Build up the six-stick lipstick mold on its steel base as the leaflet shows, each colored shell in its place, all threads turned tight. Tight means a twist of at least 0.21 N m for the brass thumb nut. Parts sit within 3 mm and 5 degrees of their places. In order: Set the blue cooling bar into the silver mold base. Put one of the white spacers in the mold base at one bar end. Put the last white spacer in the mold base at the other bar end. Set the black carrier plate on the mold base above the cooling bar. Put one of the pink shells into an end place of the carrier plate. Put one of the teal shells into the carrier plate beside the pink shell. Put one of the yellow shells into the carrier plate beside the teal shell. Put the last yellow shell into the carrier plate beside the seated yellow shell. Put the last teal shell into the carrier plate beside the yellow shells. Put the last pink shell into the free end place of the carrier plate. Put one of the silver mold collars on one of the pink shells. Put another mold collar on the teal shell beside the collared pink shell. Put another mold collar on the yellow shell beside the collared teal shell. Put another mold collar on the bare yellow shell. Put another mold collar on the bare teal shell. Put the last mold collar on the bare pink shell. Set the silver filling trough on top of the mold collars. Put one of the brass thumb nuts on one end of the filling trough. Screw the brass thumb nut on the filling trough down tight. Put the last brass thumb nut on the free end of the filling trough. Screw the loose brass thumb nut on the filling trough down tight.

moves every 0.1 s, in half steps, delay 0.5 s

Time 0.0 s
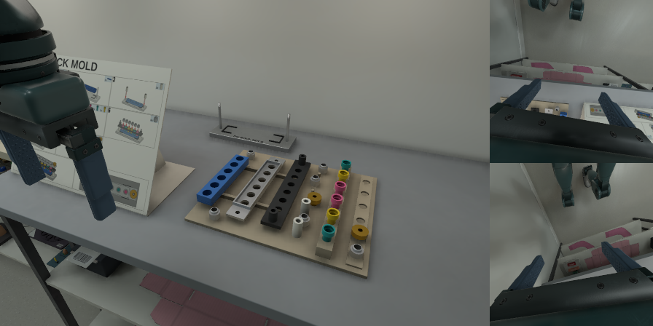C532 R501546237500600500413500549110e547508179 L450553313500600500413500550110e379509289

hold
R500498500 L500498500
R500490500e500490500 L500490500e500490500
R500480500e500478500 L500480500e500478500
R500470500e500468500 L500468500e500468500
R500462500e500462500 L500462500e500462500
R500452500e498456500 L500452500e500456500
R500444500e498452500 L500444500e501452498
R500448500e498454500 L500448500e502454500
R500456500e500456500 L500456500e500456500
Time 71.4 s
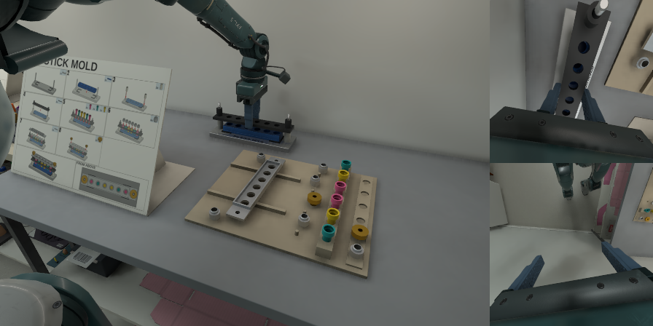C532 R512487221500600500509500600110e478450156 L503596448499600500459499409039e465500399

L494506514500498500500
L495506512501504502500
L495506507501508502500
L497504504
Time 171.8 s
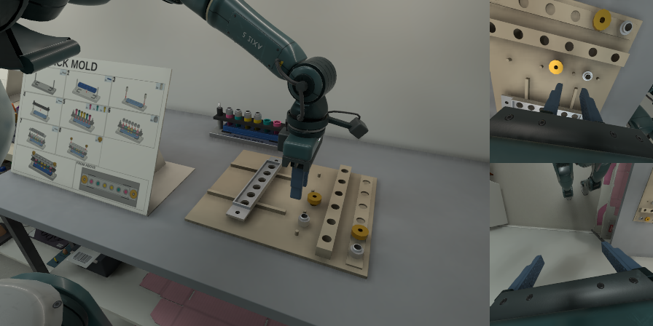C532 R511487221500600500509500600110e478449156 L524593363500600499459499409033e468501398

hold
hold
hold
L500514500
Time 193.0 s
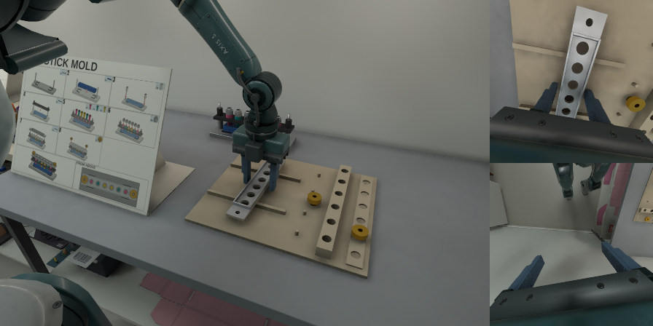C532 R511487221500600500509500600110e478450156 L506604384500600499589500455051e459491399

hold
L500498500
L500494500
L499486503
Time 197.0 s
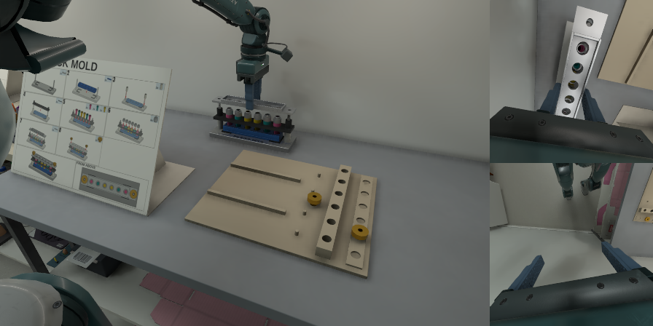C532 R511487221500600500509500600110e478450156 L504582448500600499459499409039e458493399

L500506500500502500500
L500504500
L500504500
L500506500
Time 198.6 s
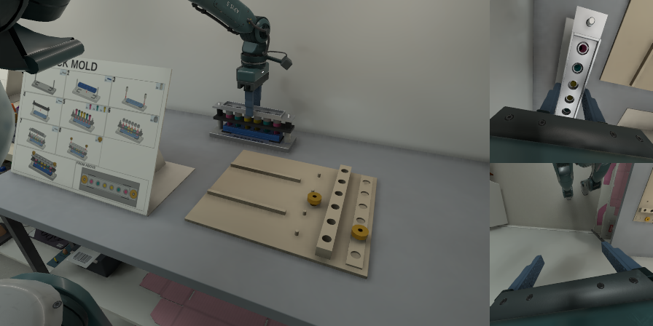C532 R511487221500600500509500600110e478449156 L504587448499600500458499409039e461495399

hold
hold
hold
L502500499500500496500
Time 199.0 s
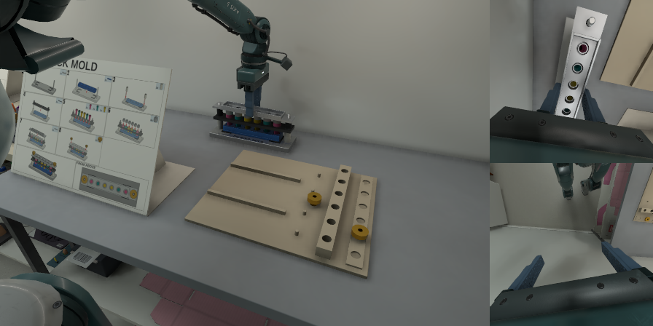C532 R511487221500600500509500600110e478450156 L504587448499600500458499409039e461495399

L503500501499500494500
L503504501
L503508501
hold
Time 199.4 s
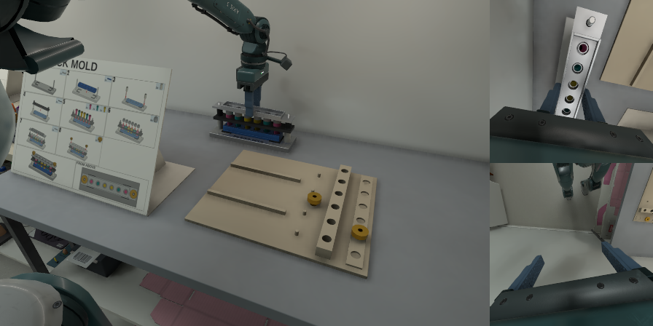C532 R511487221500600500509500600110e478450156 L504587448499600500458499409039e461495399

hold
hold
L502508499
L503508501
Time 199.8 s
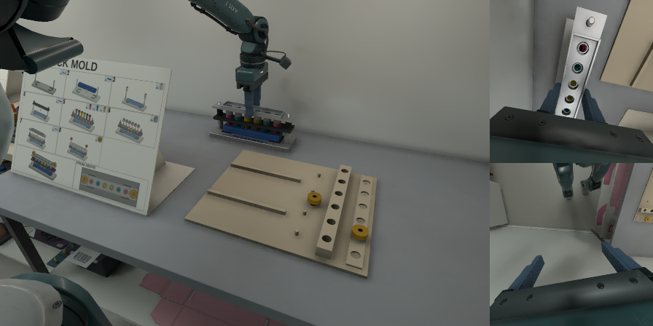C532 R511487221500600500509500600110e478449156 L504587448501600500458500409039e460495399

hold
L503506501
hold
L504506498
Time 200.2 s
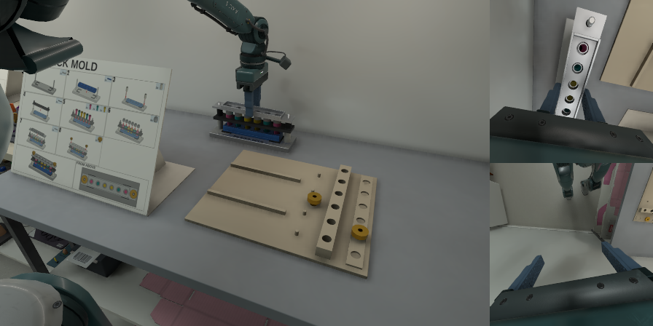C532 R511487221500600500509500600110e478449156 L504587448501600500458500409039e461495399

hold
L502506499
L500506500
hold
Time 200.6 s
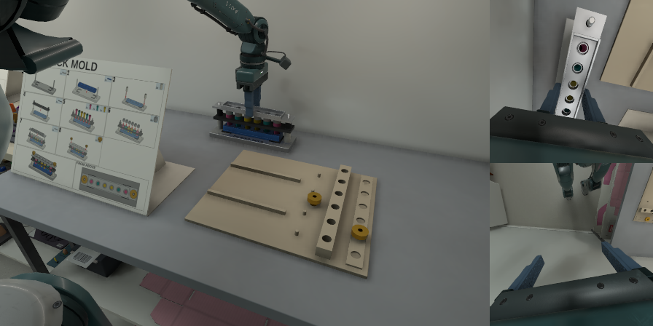C532 R511487221500600500509500600110e478450156 L504587448501600500458500409039e461495399

hold
L501506502
L500506504
L502506504
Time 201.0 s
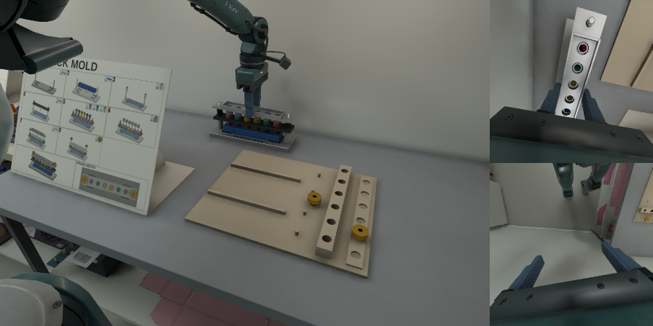C532 R511487221500600500509500600110e478450156 L504587448501600500458500409039e460495399

L504506503499500498500
L505506504
hold
L505506502
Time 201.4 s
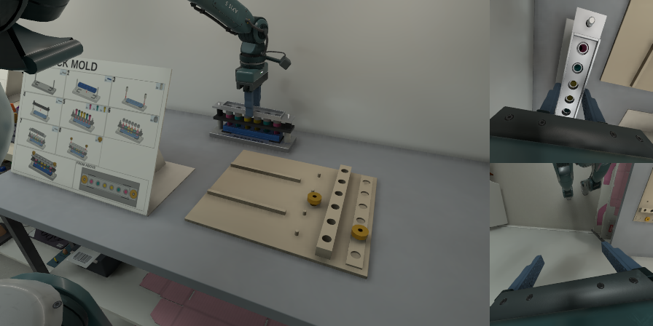C532 R511487221500600500509500600110e478450156 L504587448501600500458500409039e460495399

L507506501
hold
hold
L507506496
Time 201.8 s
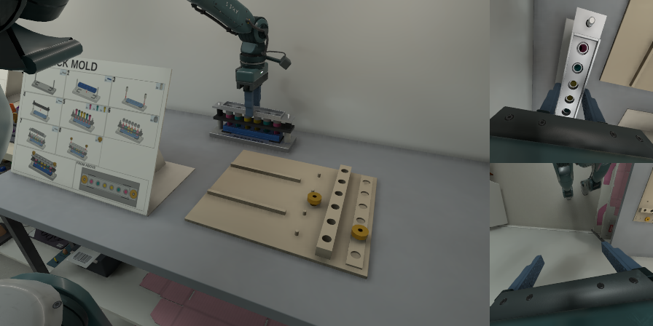C532 R511487221500600500509500600110e478449156 L504587448501600499458499409039e461496399

hold
L503508496
L501508497
L500506496
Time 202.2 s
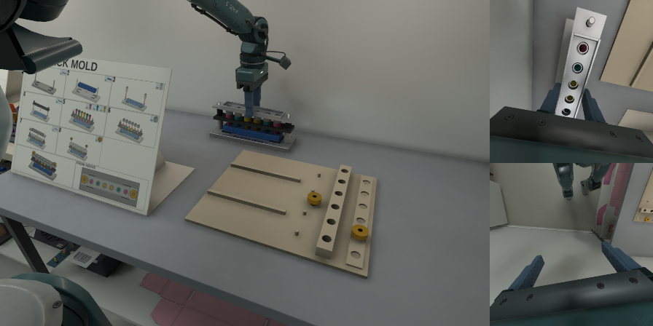C532 R511487221500600500509500600110e478449156 L504587448501600499458499409039e461495399

L499508494
L496506497
L499504498
L502504499500500500500
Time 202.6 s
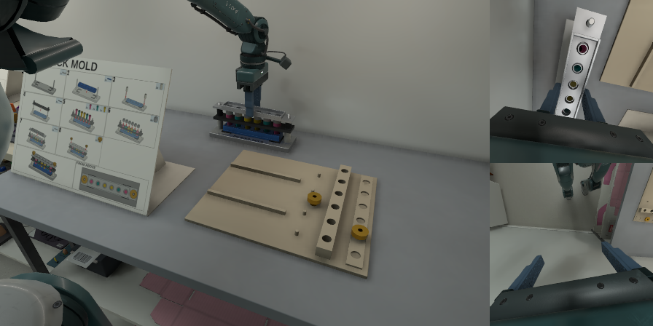C532 R511487221500600500509500600110e478449156 L504587448501600499458500409039e460495399

L502506499499500498500
L504506498499500494500
L504506498498500492500
L504508498498500492500
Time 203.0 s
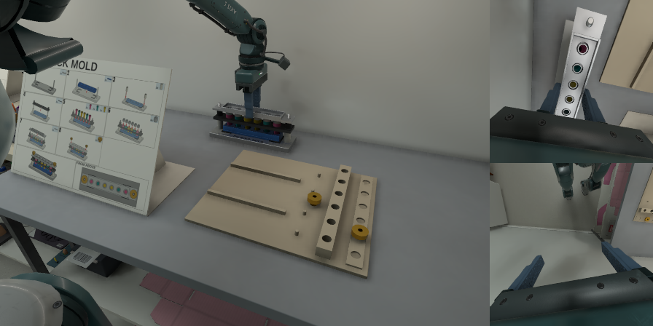C532 R511487221500600500509500600110e478450156 L504588448503600499459500409039e460494399

hold
hold
L504506498
hold
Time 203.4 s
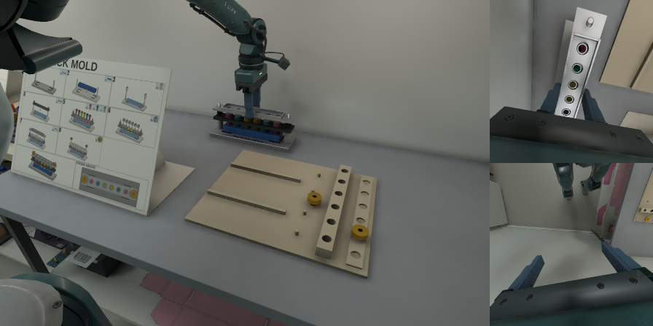C532 R511487221500600500509500600110e478449156 L504588448504600499459500409039e460495399

L503506501
L504506500
L504506495
hold
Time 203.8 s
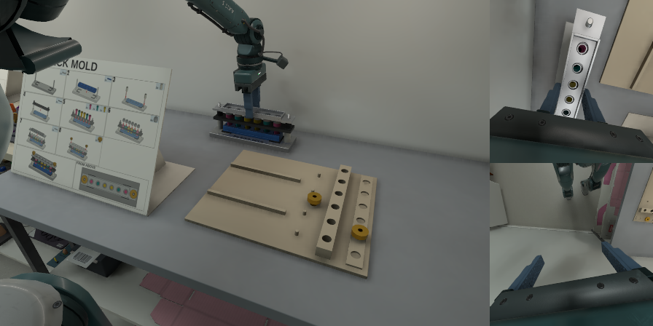C532 R511487221500600500509500600110e478449156 L504588448506600498459501409039e459494399

L501506497
hold
hold
hold
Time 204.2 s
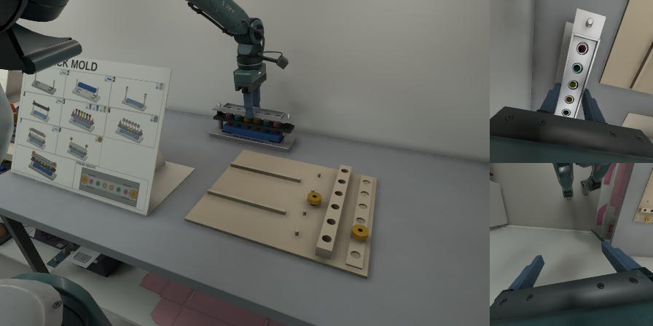C532 R511487221500600500509500600110e478450156 L504588448506600498459501409039e460494399

L502508499
L501508502
L503506501
hold
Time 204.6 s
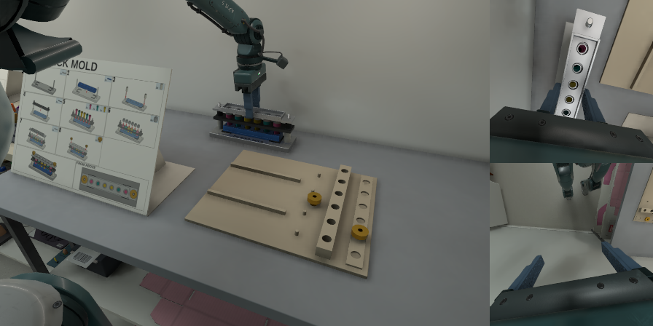C532 R511487221500600500509500600110e478450156 L504588448506600499459501409039e459494399

L505506502
hold
L504506500
L505506497
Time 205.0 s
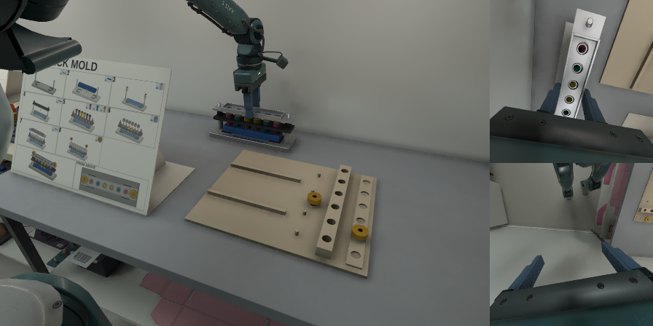C532 R511487221500600500509500600110e478449156 L504588448506600498459501409039e460494399

L507506496
L506506495
L505506493
L506506490
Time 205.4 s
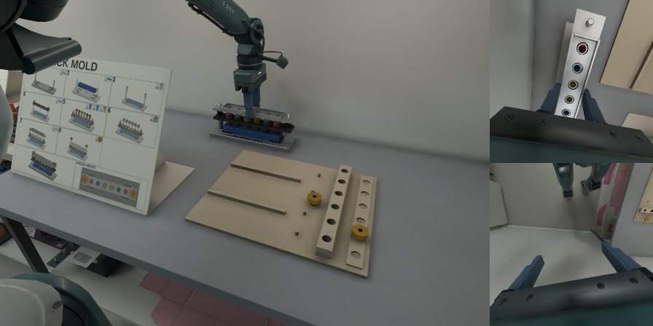C532 R511487221500600500509500600110e478450156 L504588448506600498459501409039e460495399

hold
L504506491
L503508489
hold
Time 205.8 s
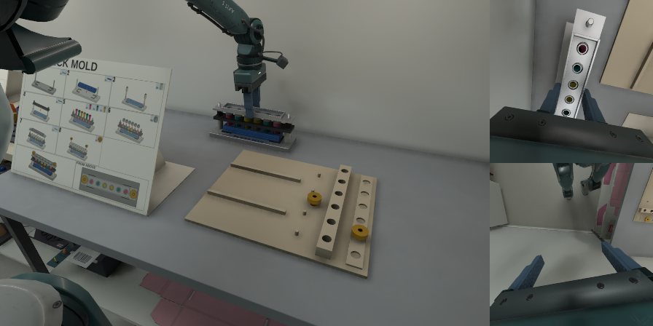C532 R511487221500600500509500600110e478450156 L504588448507600498459501409039e459494399

L501508488
hold
L500508491
L498508492
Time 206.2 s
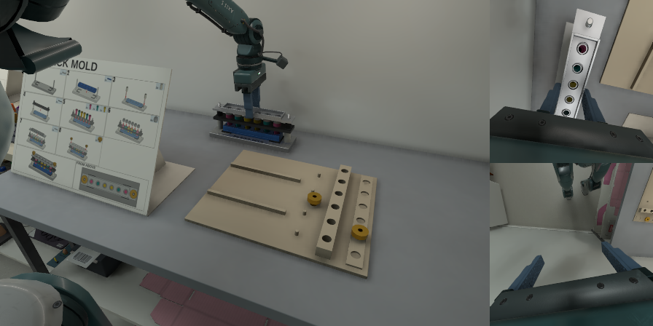C532 R511487221500600500509500600110e478449156 L504588448507600499459502409039e459493399

L500508496
L501508497497502499500
L502508499
L503508501
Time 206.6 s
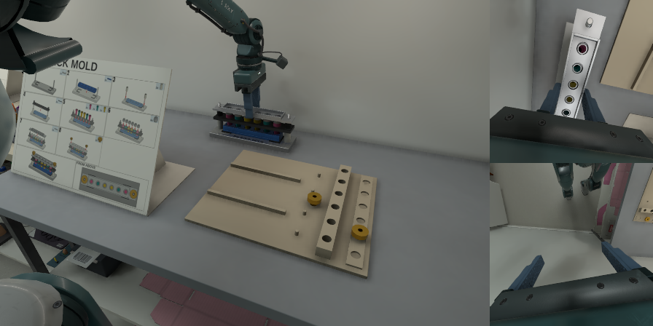C532 R511487221500600500509500600110e478449156 L504588448507600499459502409039e459493399

hold
L503506501499500498500
hold
L502506504
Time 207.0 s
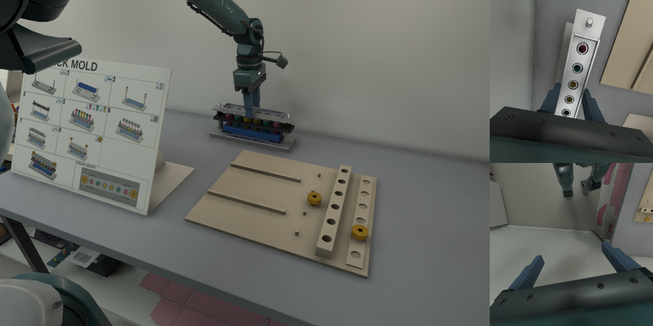C532 R511487221500600500509500600110e478449156 L504588448507600499459502409039e459494399

hold
L504506503
L505506504
hold
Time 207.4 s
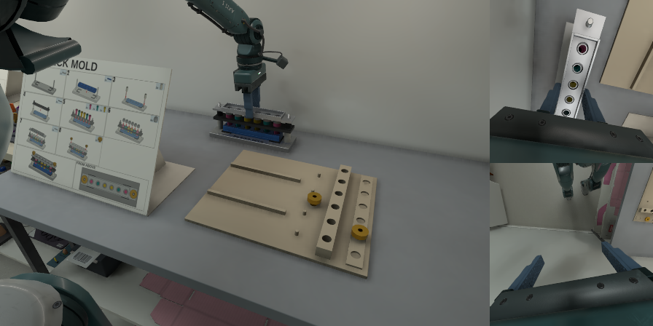C532 R511487221500600500509500600110e478450156 L504588448507600498459501409039e460494399

L507506505
L509506504
L512506505
L513504507
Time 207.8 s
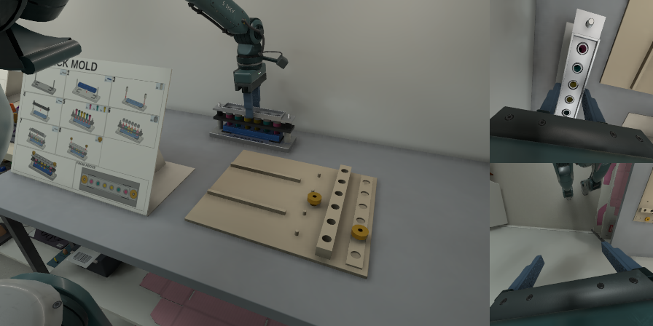C532 R511487221500600500509500600110e478449156 L504588448507600498459501409039e460495399

L516504505
L501502502500500500500
hold
hold
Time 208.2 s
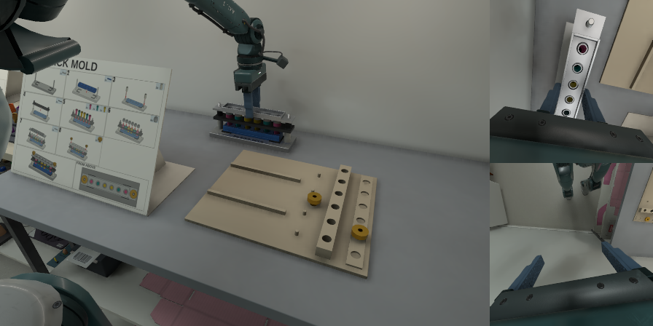C532 R511487221500600500509500600110e478450156 L504588448506600497459500409039e460495399

hold
hold
L500500500
hold
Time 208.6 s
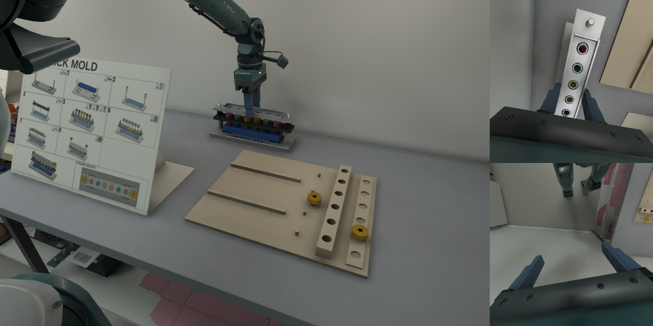C532 R511487221500600500509500600110e478450156 L504588448506600497459500409039e460495399

hold
hold
L500500500500500500510
L500500500500500500508
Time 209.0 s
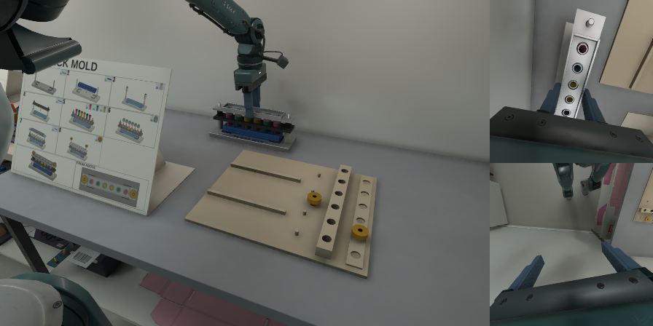C532 R511487221500600500509500600110e478449156 L504588448506600497459499409039e460495399

hold
hold
L501498502
L501482502
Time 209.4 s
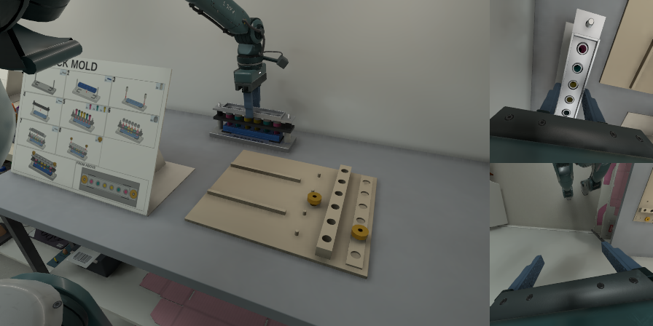C532 R511487221500600500509500600110e478449156 L504588448506600497459500409039e460495399

L503466496500498500500
L511460474500492500500
L521466446499486503500
L531482425499480503500
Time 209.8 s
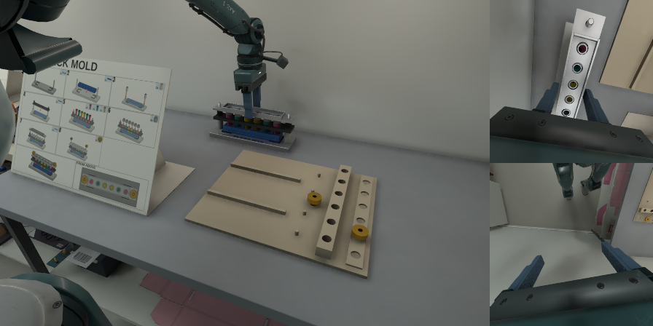C532 R511487221500600500509500600110e478449156 L504588448506600497459500409047e460495399

L537498411499476503500
L538508405499474503500
L538512405499472503500
L538516405499472503500
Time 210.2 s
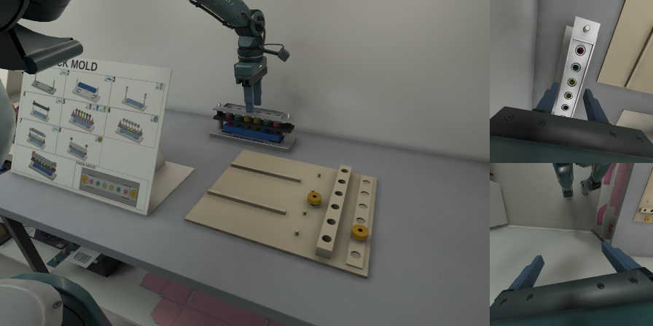C532 R511487221500600500509500600110e478449156 L505582446506600497461500408047e457491399

L538518405499474503500
L537518408499474503500
L537520408499474503500
L539520407499472503500
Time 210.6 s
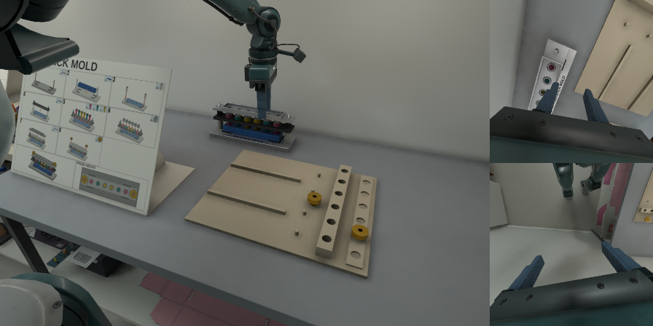C532 R511487221500600500509500600110e478449156 L512581429504600498476499403047e454485399

L537520408501472502500
L536520409501474502500
L535520412500476500500
L532518424500478500500
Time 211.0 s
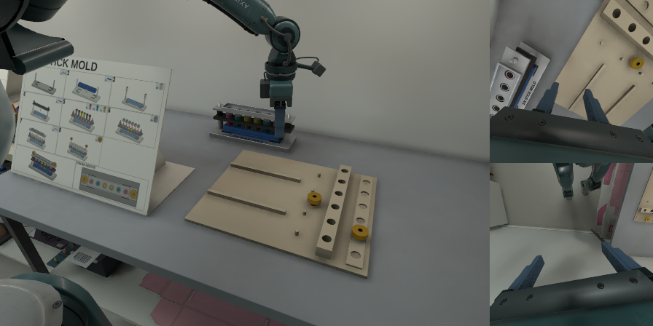C532 R511487221500600500509500600110e478449156 L520584407502600499497499400047e457488399

L526518434501480502500
L521516446499484503500
L518516457498488501500
L514514470500492500500
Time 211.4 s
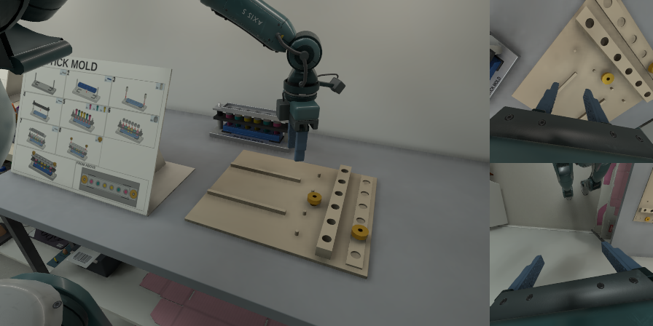C532 R511487221500600500509500600110e478449156 L527588390501600499513499401047e462494399

L507512483
L503506494500498500500
hold
L500500500
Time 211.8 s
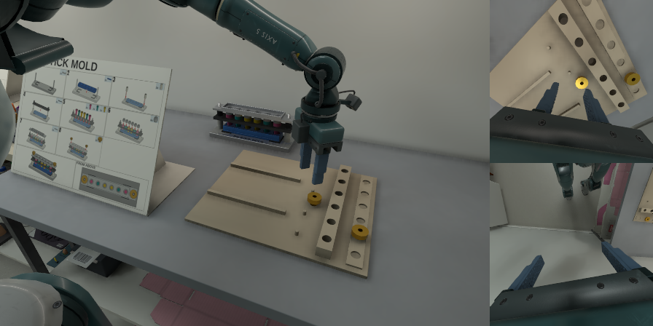C532 R511487221500600500509500600110e478449156 L532592375500600500527500404047e468503398

hold
hold
L500514500500500500494
L500528500
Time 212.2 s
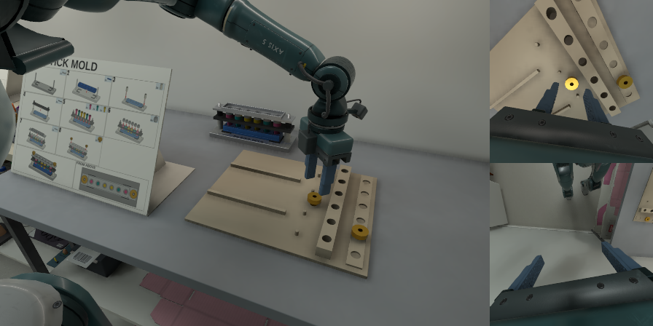C532 R511487221500600500509500600110e478449156 L534594371500600500531500405047e471506397

L497536499
L498536501e513510495
L500530500
L502520499
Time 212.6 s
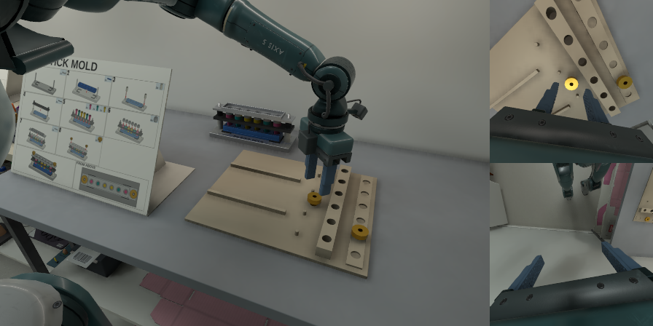C532 R511487221500600500509500600110e478450156 L534594371500600499531500405047e471506397

hold
L500504500
hold
L500500500
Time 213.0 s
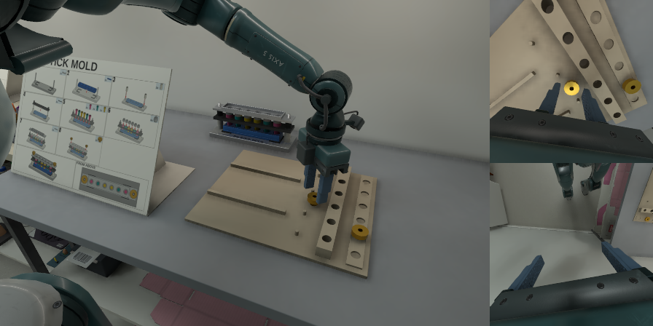C532 R511487221500600500509500600110e478450156 L533601371499600499531500405041e473509396

L500500500500500500475
hold
hold
hold
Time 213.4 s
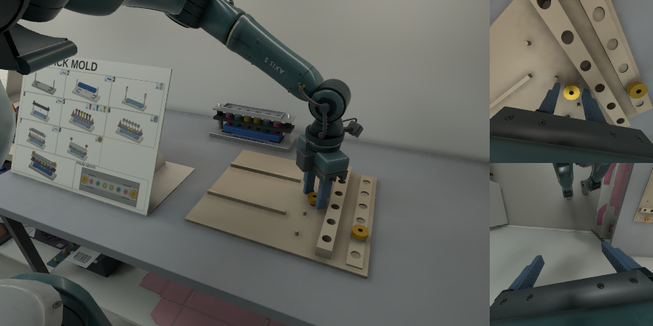C532 R511487221500600500509500600110e478450156 L534603371500600499531500405041e474510396

hold
hold
hold
hold
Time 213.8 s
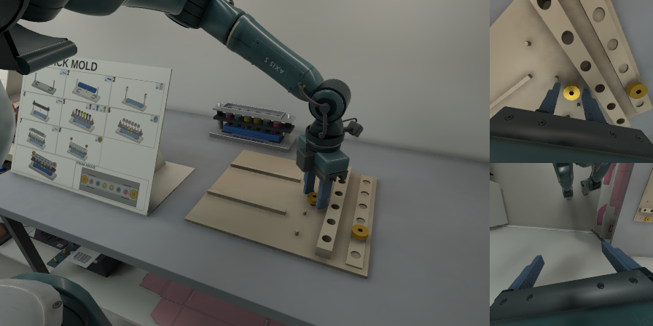C532 R511487221500600500509500600110e478450156 L534603371500600499531500405041e474510396

hold
hold
L500498500
L500486500
